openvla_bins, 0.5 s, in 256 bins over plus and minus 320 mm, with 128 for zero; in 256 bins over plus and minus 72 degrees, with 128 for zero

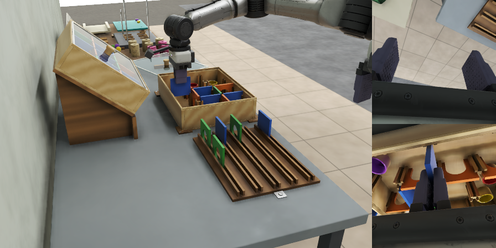R -19 -154 1205, 3 89 46, -28 -44 85, 5. L 341 -33 586, 2 89 46, -52 -38 76, 94. Base. Camera 1330, -2 -89 -46

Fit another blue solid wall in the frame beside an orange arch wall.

129 143 136 127 127 128 54 128 128 128 128 128 128 255 128 128 128
